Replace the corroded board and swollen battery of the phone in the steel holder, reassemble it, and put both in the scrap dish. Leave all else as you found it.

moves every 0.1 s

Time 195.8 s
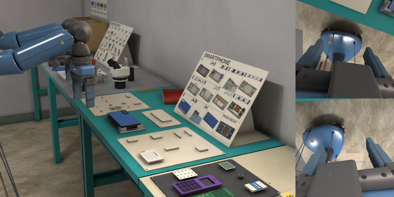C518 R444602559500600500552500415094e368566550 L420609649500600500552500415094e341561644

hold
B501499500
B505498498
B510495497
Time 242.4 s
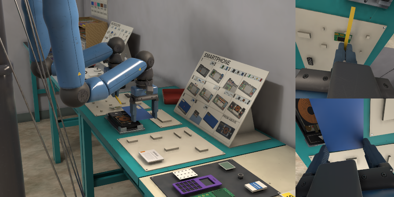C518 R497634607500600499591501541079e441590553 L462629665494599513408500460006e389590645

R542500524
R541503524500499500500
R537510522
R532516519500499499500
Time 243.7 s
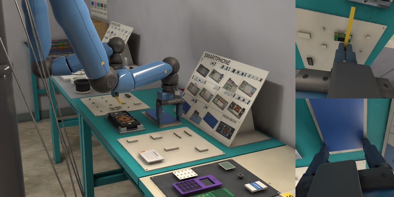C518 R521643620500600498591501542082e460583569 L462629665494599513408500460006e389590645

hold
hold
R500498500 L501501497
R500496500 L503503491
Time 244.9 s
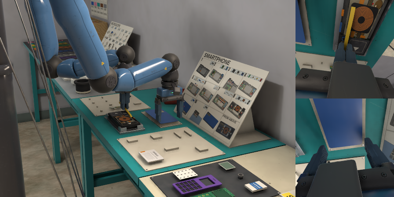C518 R521640620500600498591501542087e460583569 L475633634496600509408500460006e399590643

L504504489
hold
L500500500
hold
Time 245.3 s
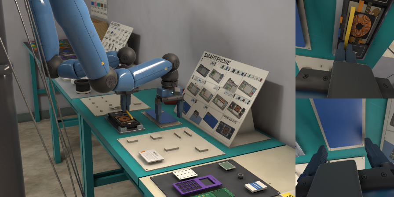C518 R521640620500600498591501542087e460583569 L475634632496600509408500460006e400590643

hold
R496493499500500500491
R489487496
R473489491501501501500
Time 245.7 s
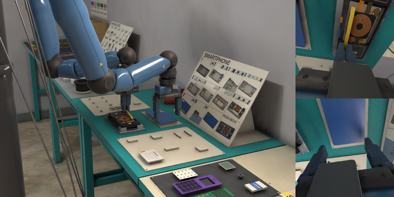C518 R519637620500600498591501542087e458584568 L475634632496600509408500460006e400590643

R457493486503501501500
R447496482503501501500
R444499481503501502500
R446500482503501502500
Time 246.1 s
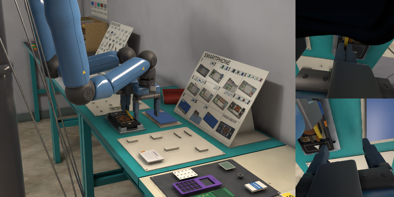C518 R494635611499600503591500540078e442590555 L475634632496600509408500460006e400590643

R451501483
R464502487502500501500 L500500500499500500500
R477502492
R489501497500500501500
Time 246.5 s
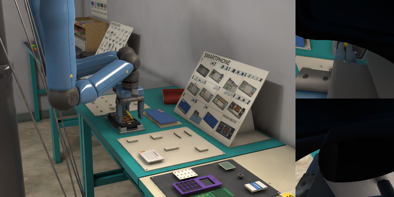C518 R481635606498600506592499540078e431590543 L475634632496600508408500460006e400590643

hold
hold
hold
R500505500 L501503499501500500500
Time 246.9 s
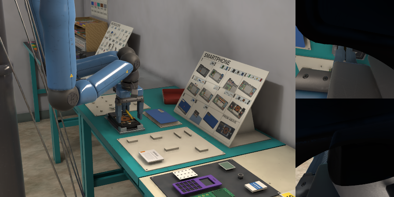C518 R480636606497600505592500540078e431590543 L475634632496600508408500460006e400590643

R500509500 L502505498502500500500
R500508500 L502505497
R501504500 L501503497
R500502500 L501502496
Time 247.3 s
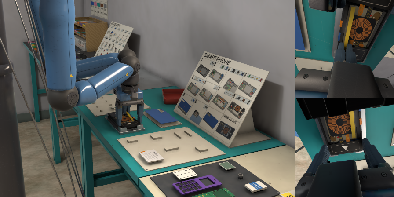C518 R481638606497600505592500540078e431590543 L476636631496599509408500460006e401590642

R500501500 L502502494499500500500
L503502494498500500500
L503502495500500499500
L502502496502501496500
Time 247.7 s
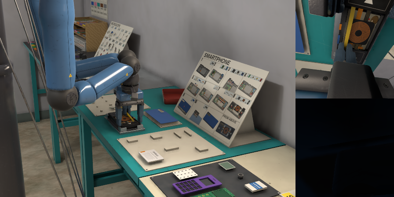C518 R481638606497600506592500540078e430590543 L477637630498600507408501460006e401590642

L502502496504501492500
L501501496506502488500
L501501497507502487500
L500501497505502491500
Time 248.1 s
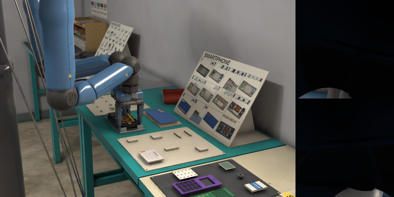C518 R480638606497600507592500540078e430590542 L477637629513599511409516462006e393590644

L500501498
hold
hold
L500500498499499507500
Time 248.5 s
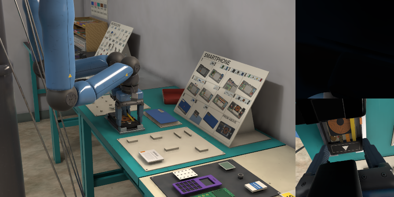C518 R480638606498600507592500540078e430590542 L477637629515598512409519463006e392590644

L500499498496499514500
L499498497496499514500
L497497497498498510500
L495497496499498506500
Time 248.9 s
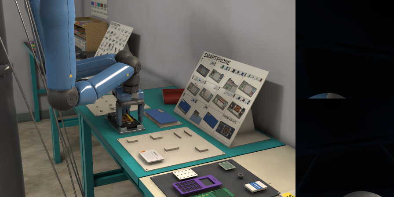C518 R481638606496600507592501540078e430590543 L476637628499600507408502460006e398590643

L492497494
L491497493500501502500
L490498492
L491498493
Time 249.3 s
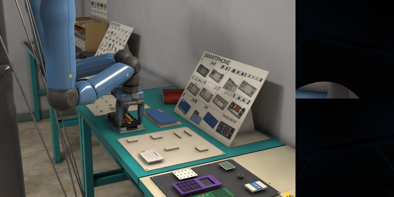C518 R481638606497600507591500540078e430590542 L474636628499600506410502456006e398590643

L493497494
hold
hold
hold
R499500501498501499497 L493499494
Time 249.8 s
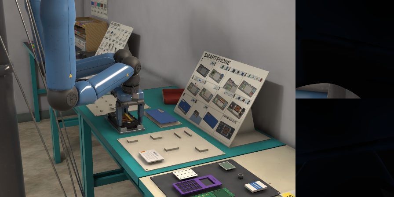C518 R481638606497600507591500541078e430590542 L474636628499600506410502456006e397590643

R499499500
hold
hold
R498500500498500500497
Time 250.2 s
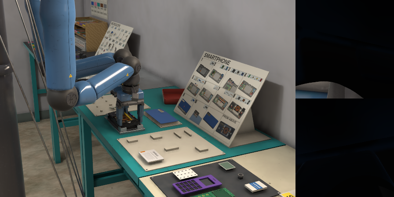C518 R481638606497600507592500540075e430590542 L474636628499600506410502456006e397590643

hold
R497500500498500500497
hold
R496500500498500500497
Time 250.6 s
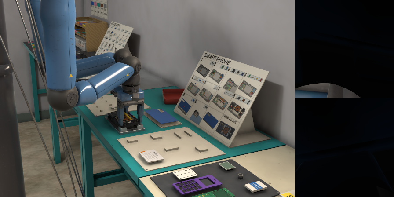C518 R481638607498600507591499540071e430590542 L474635628499600506410502456006e397590643

hold
R496501499498500501497
hold
R495501499
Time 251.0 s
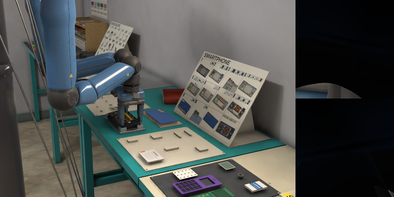C518 R482638607498600507591499540068e430590543 L474635628499600506410502456006e397590643

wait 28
R495500499498500501497
hold
hold
hold
hold
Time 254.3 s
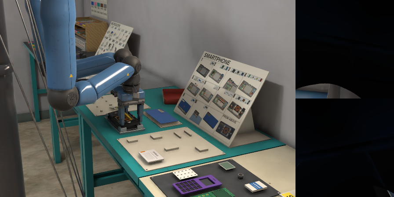C518 R482638607498600507591499541066e430590542 L474635627499600506410502456006e397590643

hold
R495500497500501502518 L496500497
R496499496502501502500 L498500498
R496499495501500502500 L499501499
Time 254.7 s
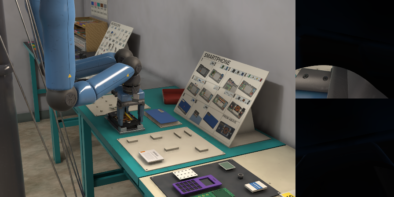C518 R481638606497599510592499540081e429590542 L474635628498600507409501458006e398590643

L500501500
L500502500
L500502500
L501502500
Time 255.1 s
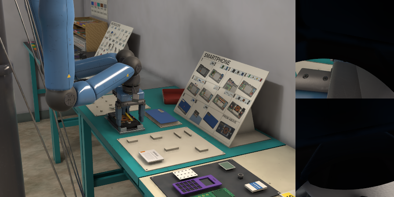C518 R481638605496599509592500540084e429590542 L475636628498600507409500459006e400590642

R499500500 L501502500
L501501500
L502501501
L503501501
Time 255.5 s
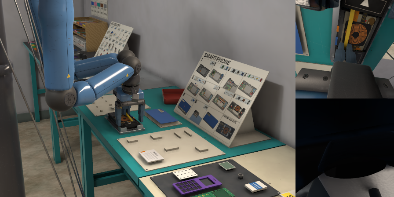C518 R481638605496599509592500540084e429590542 L476637628497600506408500461006e401590642

L503501501
L502500501
hold
hold
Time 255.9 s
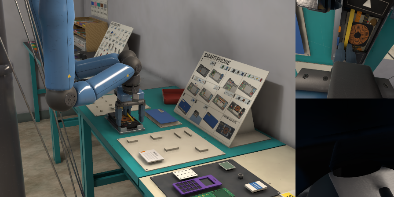C518 R481638606496599509592500540084e429590542 L477637629497600506408500460006e401590642

hold
L500500500
R500500500500500500494
R501500499498500499500 L500499500
R501501497497500499500 L500498500
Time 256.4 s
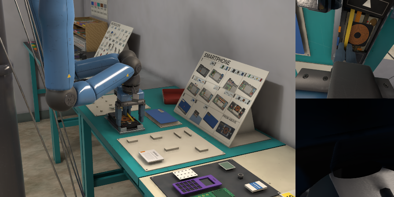C518 R481638605496600508592500540084e430590542 L477637629497600506408500460006e401590642

hold
L499499499
L496499498
L494499497
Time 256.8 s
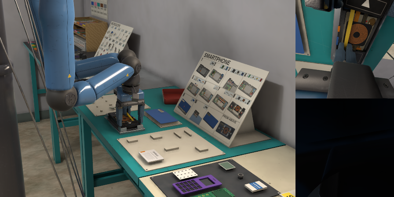C518 R481638605497600507592500540078e430590542 L476636628497600506408500460006e401590642

R500500500 L493499497
R500501500 L493499496
L493500496
R500500500 L493500497
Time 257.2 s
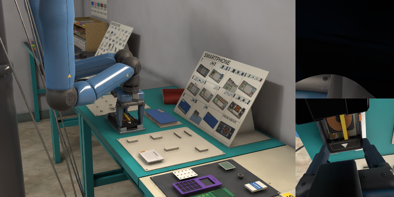C518 R481638605497600507592500540078e430590542 L473636627497600506408500460006e398590643

L496499498
L499498499
hold
hold
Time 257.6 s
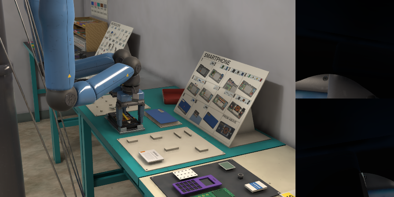C518 R481638605497600507592500540078e430590542 L472635626497600506408500460006e397590643

hold
R499499501501500500497
R499499502502500501500
R499499502502500501500
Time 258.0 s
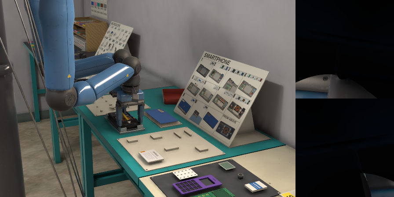C518 R481638605496600509592500540078e429590542 L472635626497600506408500460006e398590643

hold
hold
R500500500500500500497
hold
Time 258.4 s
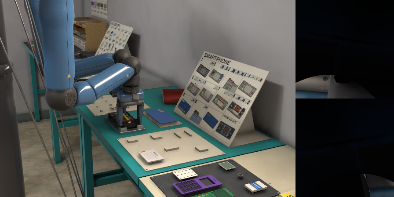C518 R481638606496599509592500540073e429590542 L472635626497600506408500460006e398590643

R500500500500500500497
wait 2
R500498500
R500496500
R500492500
R500489500
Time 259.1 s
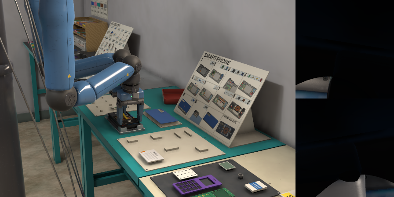C518 R481636606496599509592500540072e430590542 L472635626497600506408500460006e398590643

R500492500
hold
hold
hold
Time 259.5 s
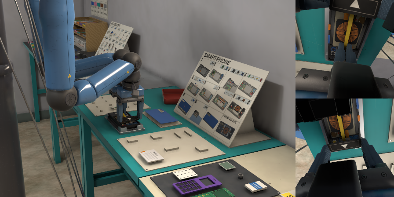C518 R481634606496599509592500540072e430590542 L472635626497600506408500460006e398590643

R504499494 L500497505
R510498487499500500500 L499495511
R519499476496500498500 L496497522501500500500
R527500467494500497500 L495499532
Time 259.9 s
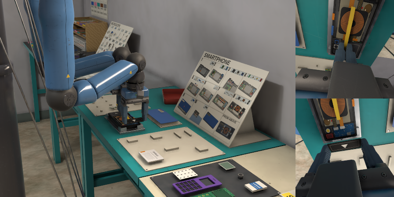C518 R486634600497600507592500540072e429590543 L471634631497600507408500460006e396590643

R531500461492500497500 L494499536501500500500
R533500458491500496500 L495499535
R534500457491500496500 L496500527
R534500458492500496500 L497500517501500501500
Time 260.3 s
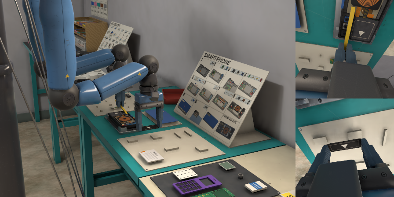C518 R502634580502600494592500540072e431590545 L469634647497600507408500460006e392590645

R534500458491500495500 L499499508
R534502458491500495500 L500499502501500500500
R532508460492500496500
R527515466492500496500
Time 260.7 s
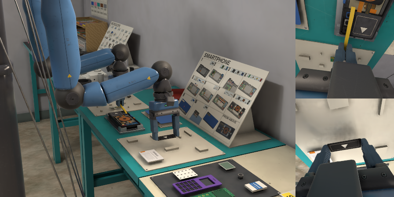C518 R516637562508598482592500540072e436590547 L469634648497600508408500460006e392590645

R517517479
R508515491497500499500
R503510497
R500505499
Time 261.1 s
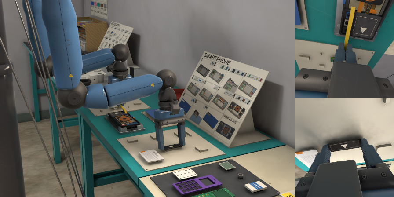C518 R519642558509597478592500540072e437590547 L469634648497600508408500460006e392590645

R499502500500500499500
R500500500
L500500500
hold
R500500500500500500508
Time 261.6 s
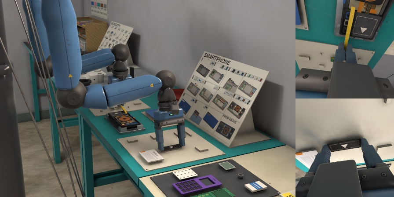C518 R519643558510597479592499540072e437590547 L469634648497600508408500460006e392590645

hold
hold
hold
hold
R500497500
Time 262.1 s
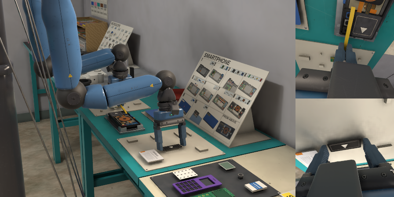C518 R519643558510597479592499540080e437590547 L469634648497600508408500460006e392590645

R500494500
R500492500
R500491500
R500493500
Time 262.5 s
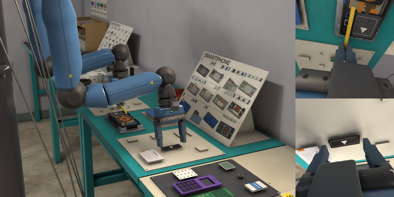C518 R519639558510597479592499540080e437590547 L469634648497600508408500460006e392590645

hold
hold
hold
R498494502500501500478
R495488506501504500500
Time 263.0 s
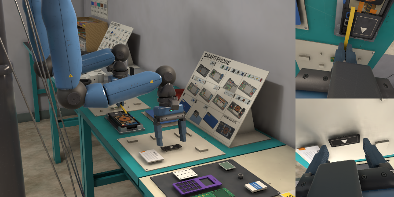C518 R519638558510597479592499540080e437590547 L469634648497600508408500460006e392590645

R486488517502513501500
R476491528504521502500
R471494534505526501500
R468498537505529501500
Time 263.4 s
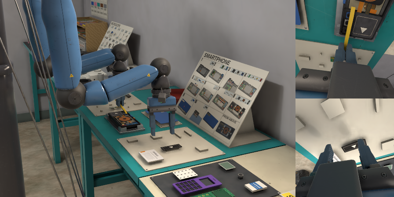C518 R512634567504598481598499518058e436590547 L469634648497600508408500460006e392590645

R468500538505530501500
R469500538506530500500
R469500538506530499500
R469500538506530499500
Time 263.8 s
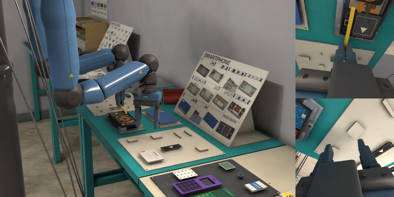C518 R498634584498599488596499473058e433590546 L469634648497600508408500460006e392590645

R470500538506530498500
R470500538505530497500
R470501538505530497500
R471501537505529497500
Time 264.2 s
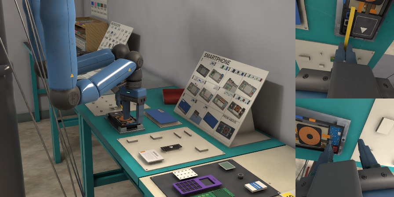C518 R483634602499600498571499429058e432590544 L469634648497600508408500460006e392590645

R472500536504528497500
R474501534503525497500
R481504524502516498500
R489506513502507499500
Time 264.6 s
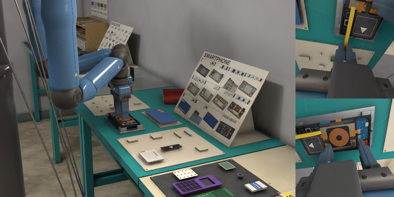C518 R472635615504600501542499409058e433590545 L469634648497600508408500460006e392590645

R496504506501503500500
hold
R500500500
hold
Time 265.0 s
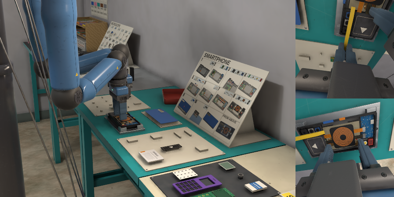C518 R471636617504600501540500408058e433590546 L469634648497600508408500460006e392590645

R500501500 L500500500
R500505501 L500504499
R499509501501499500500 L500507499
R499508500 L500506499
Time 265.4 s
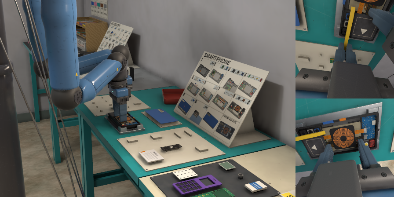C518 R471637617504600502540500408058e433590545 L469635648497600508408500460006e392590645

R500506500 L500504499
hold
hold
R500502500500500500500 L500501500500500500500
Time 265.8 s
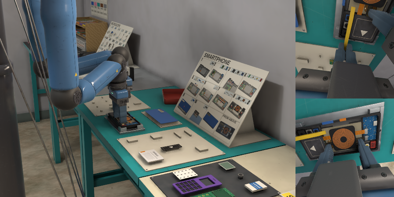C518 R471639617504600502541500409058e433590545 L469636647497600508408500460006e392590645

hold
R500502500500500500497
R500502500500500500496
hold
hold
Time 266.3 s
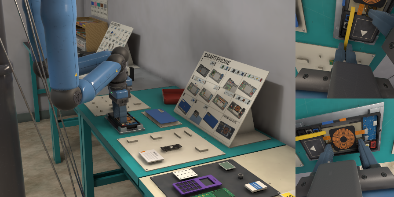C518 R471639617505600502541500409058e433590545 L469637647497600508408501460006e392590645

hold
R500502500500500501497
hold
R500502500500500500497
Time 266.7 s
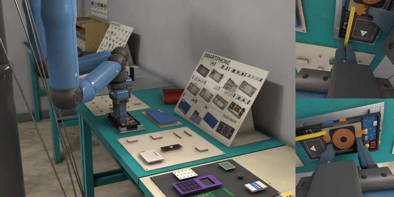C518 R471639617504600502541500409052e433590545 L469637647497600508408500460006e392590645

hold
hold
hold
hold
L502500497
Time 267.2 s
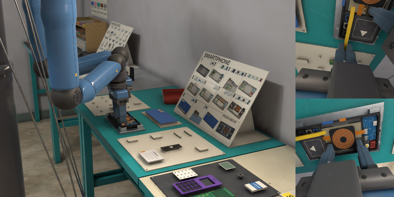C518 R471639617505600502541500409051e433590545 L469637647497600508408500460006e392590645

L503500494
L503500493
L503500494
hold
